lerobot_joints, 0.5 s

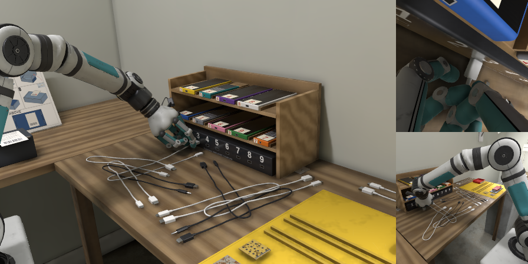R joints -31 22 97 -46 48 164, 662 208 15, 55 -29 -78, -31 -94 13, 20, tips 0 -19 143, -21 7 90, 12 16 147, 14 2 114, 8 -7 116. Torso joints 399. Base. Camera 159 -779 459, 45 82 -34, 86 -50 -7
{"j1.pos": -31.2, "j2.pos": 22.0, "j3.pos": 97.3, "j4.pos": -45.6, "j5.pos": 48.5, "j6.pos": 164.4, "grip.pos": 12, "thumb_x.pos": 0.0, "thumb_y.pos": -18.9, "thumb_z.pos": 142.7, "index_x.pos": -21.2, "index_y.pos": 6.5, "index_z.pos": 90.0, "middle_x.pos": 12.1, "middle_y.pos": 16.5, "middle_z.pos": 147.4, "ring_x.pos": 13.7, "ring_y.pos": 2.3, "ring_z.pos": 114.0, "little_x.pos": 8.3, "little_y.pos": -6.9, "little_z.pos": 116.0, "t1.pos": 398.8, "forward.pos": 0.0, "left.pos": 0.0, "turn_left.pos": 0.0}

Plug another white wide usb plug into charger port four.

{"j1.pos": -25.8, "j2.pos": 15.6, "j3.pos": 101.1, "j4.pos": -27.2, "j5.pos": 39.2, "j6.pos": 145.2, "grip.pos": 18, "thumb_x.pos": 0.0, "thumb_y.pos": -26.6, "thumb_z.pos": 139.7, "index_x.pos": -19.7, "index_y.pos": 6.1, "index_z.pos": 93.6, "middle_x.pos": 14.2, "middle_y.pos": 19.3, "middle_z.pos": 146.8, "ring_x.pos": 10.8, "ring_y.pos": -12.8, "ring_z.pos": 99.9, "little_x.pos": 15.3, "little_y.pos": 4.6, "little_z.pos": 100.5, "t1.pos": 398.8, "forward.pos": 0.1, "left.pos": -0.1, "turn_left.pos": 0.0}
